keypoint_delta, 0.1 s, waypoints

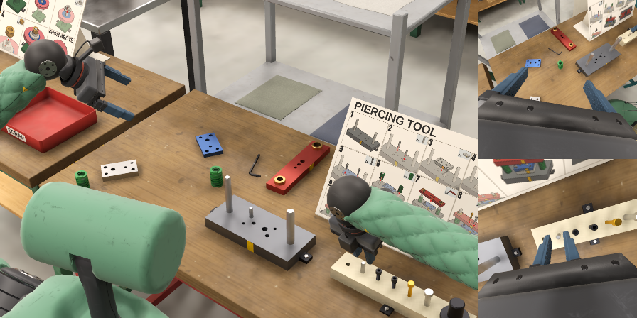R 221 1067 1099, 22 95 23, 73 0 -68, 24. L -298 838 1405, 71 65 27, 16 23 -96, 110. Camera 1149, -3 59 81, 100 4 0

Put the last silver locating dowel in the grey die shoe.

R500527500500500500500500501 L500500501
